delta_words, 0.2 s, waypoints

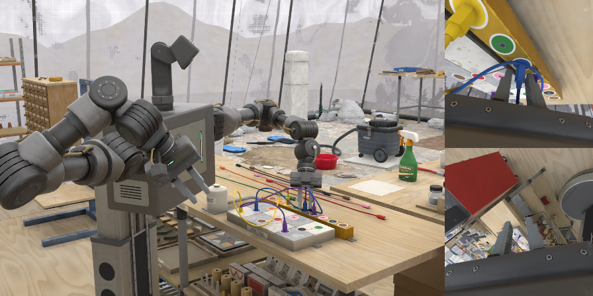R -59 336 1095, 54 80 26, -82 57 -8, 24. L 279 597 1765, -11 85 -52, 98 1 -19, 24. Base. Camera 659, 0 21 98, 100 2 0

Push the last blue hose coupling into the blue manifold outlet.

R right 0 L down 5 tipaway 0
